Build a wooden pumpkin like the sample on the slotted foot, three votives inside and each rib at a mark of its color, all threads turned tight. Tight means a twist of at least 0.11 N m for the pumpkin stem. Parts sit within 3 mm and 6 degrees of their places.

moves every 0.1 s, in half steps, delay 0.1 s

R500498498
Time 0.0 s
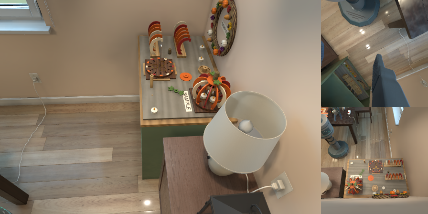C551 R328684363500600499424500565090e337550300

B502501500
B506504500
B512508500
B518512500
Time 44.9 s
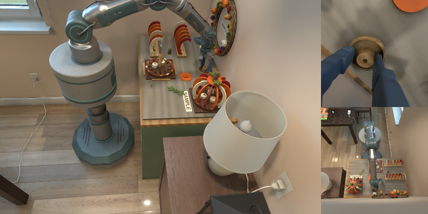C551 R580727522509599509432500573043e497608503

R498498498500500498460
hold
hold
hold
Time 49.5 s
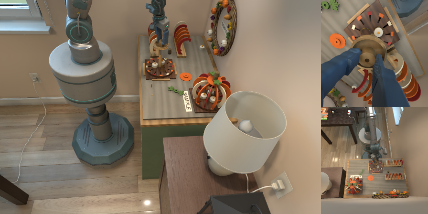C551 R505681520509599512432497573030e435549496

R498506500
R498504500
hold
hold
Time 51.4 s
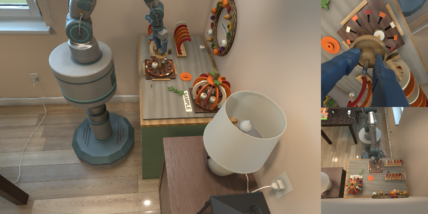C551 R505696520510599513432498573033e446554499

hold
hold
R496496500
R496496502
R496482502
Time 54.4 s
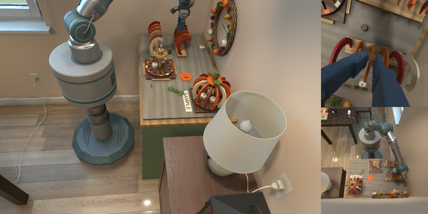C551 R538695578495600499490500600014e472585532

R498528498
R498532498
R498526496
R498520496
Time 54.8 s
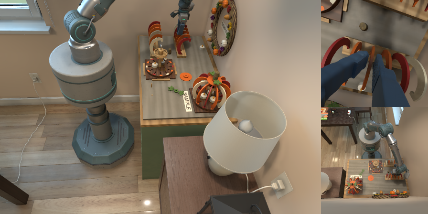C551 R539702578495600499490500600014e473587533

R498510496
R498504496
hold
R500498496500500500486
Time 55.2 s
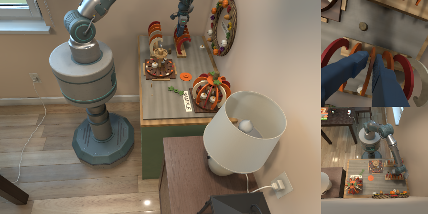C551 R538705577495600499490500600014e474589534

hold
hold
hold
hold
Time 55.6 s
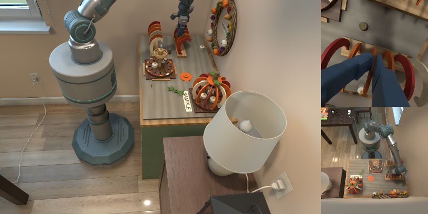C551 R539705577495600499490500600005e474589534

hold
R498496496
R498492496
R498468498
R498436498
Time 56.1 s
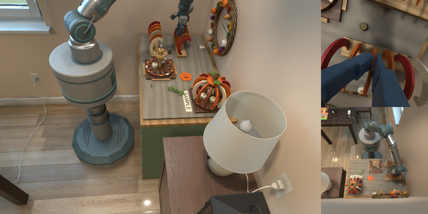C551 R539704577495600499490500600005e474589533

R498404498
R495386494
R493378489500498500500
R486382477500496500500
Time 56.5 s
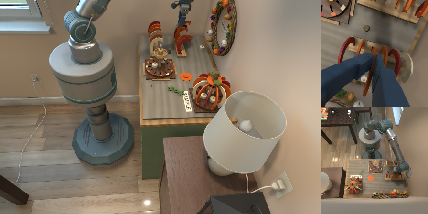C551 R538683577495600500490500600005e469581530

R470394457500492502500
R455408436500488500500
R444426421502484500500
R437442412500482500500
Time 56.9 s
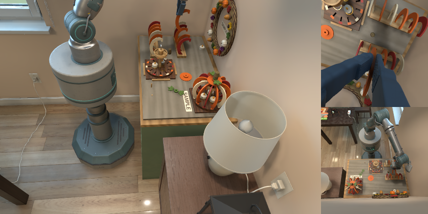C551 R532662567496600500483499599005e459567522

R432460404500480500500
R430472403500480500500
R429482399500480500500
R429488399500480500500
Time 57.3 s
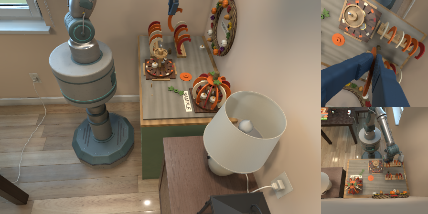C551 R517654546497600501469498595005e443554508

R429496399500478500500
R427502399498478500500
R427508399498480498500
R430516401500480498500
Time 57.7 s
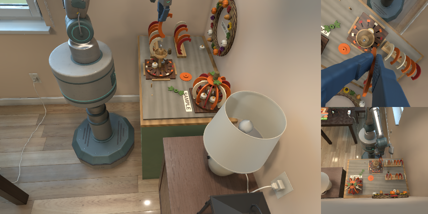C551 R502654525498600501454498589005e426547497

R434524406500480500500
R441534415498482500500
R460550442
R477566470498494500500
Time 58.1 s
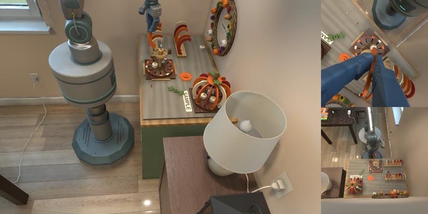C551 R489660506499600502443498582005e413544490

R493590491
R498608498
R498612500
R496604500
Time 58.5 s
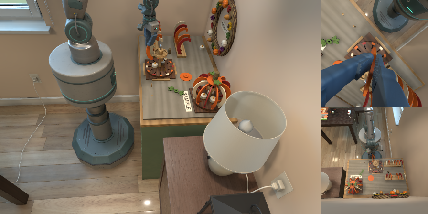C551 R488681504498600501442498581005e424546492

R496582500
R496558500
R496528500
hold
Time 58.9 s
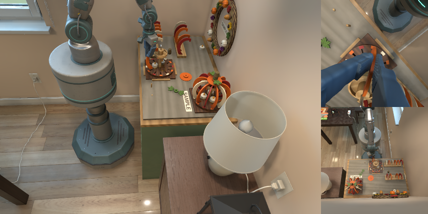C551 R488697504498600501442498581005e440551495

hold
hold
hold
R500502500
